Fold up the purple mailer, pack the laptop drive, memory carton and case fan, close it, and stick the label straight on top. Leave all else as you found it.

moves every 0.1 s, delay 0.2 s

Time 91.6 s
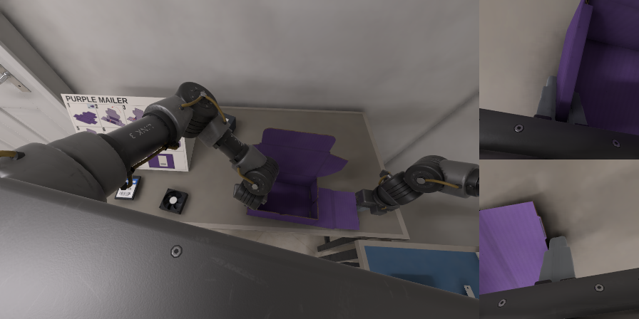C560 R610688306496600503599504484000e641575270 L508686322505593536599501484009e470588335

R486484504509500516500e515493473
R485484505509500515500e512495476
R485488504508500512500
R484491505508500511500
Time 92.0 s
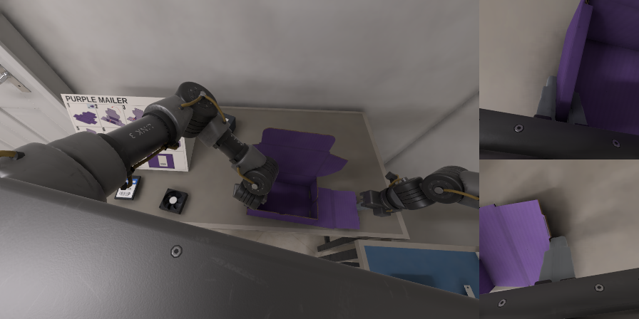C560 R607685307478597512596524485000e646573262 L508686322505593536599501484009e469588336

R483492504508500511500
R479488503511500511500
R474485502514501510500
R473493502512501506500
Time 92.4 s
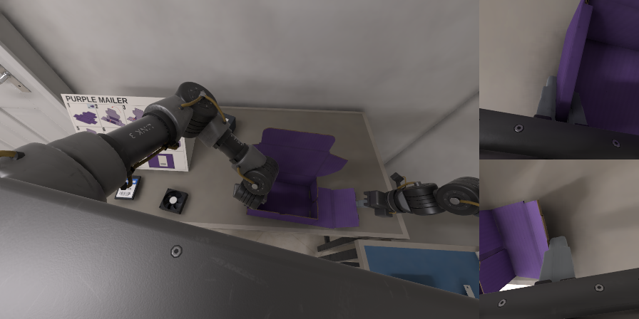C560 R602680308464590523591539488000e649573254 L508686322505593536599501484009e469588336

R475504503507501503500
R478502504506501501500
R480492504508501500514
R482482503509502499500
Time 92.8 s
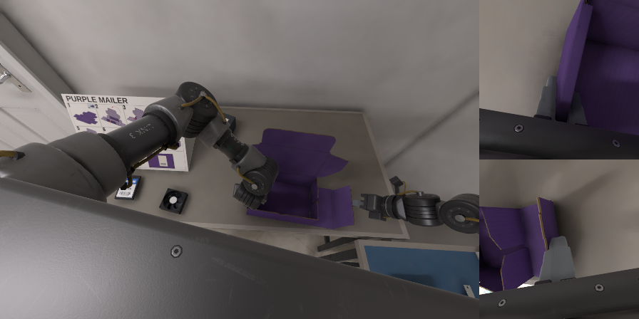C560 R594677309457583536587548493000e650576248 L508686322505593536599501483009e469588336

R481478504508502499534
R479481504505501501500
R476485506503500502523
R473491506501499504500
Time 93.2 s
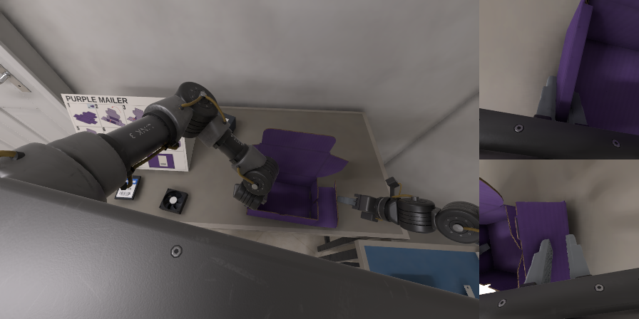C560 R587672310459579546588548496027e651576245 L508686322506593536599501483009e469588336

R473496506501499504500e495506513
R481499504500499503500
hold
hold
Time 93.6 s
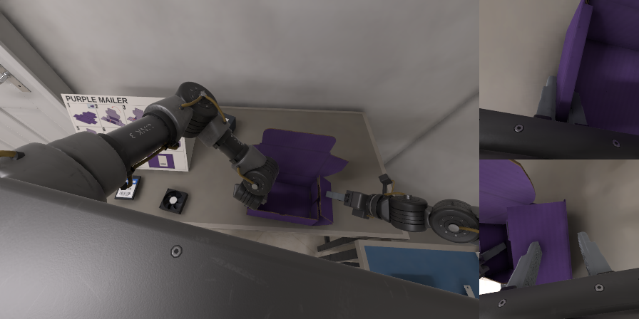C560 R578668312456576549586551497050e650578248 L508686322505593536599501483009e469588335

R500501501
hold
R496503502500499503504
R489507503502498507500
R482508504
